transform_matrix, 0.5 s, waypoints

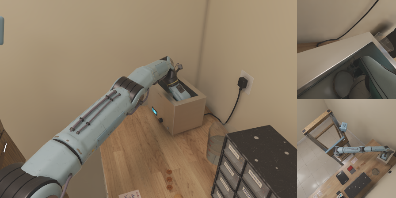R 802 469 77, 0 7 -100, 57 -82 -6, 53, tips 12 -1 124, 17 87 127, 7 45 62, -10 43 56, -21 42 51. Camera 358 -433 785, 24 80 -55, 96 -28 1
matrix: 0.825 0.566 -0.001 0.802 0.564 -0.823 0.070 0.469 0.039 -0.058 -0.998 0.077; gripper: 0.053; thumb: 0.012 -0.001 0.124; index: 0.017 0.087 0.127; middle: 0.007 0.045 0.062; ring: -0.010 0.043 0.056; little: -0.021 0.042 0.051

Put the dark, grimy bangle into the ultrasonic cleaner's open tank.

matrix: 0.839 0.540 0.073 0.800 0.535 -0.841 0.074 0.471 0.101 -0.023 -0.995 0.120; gripper: 0.056; index: 0.019 0.094 0.127; ring: -0.010 0.043 0.055; little: -0.021 0.041 0.052
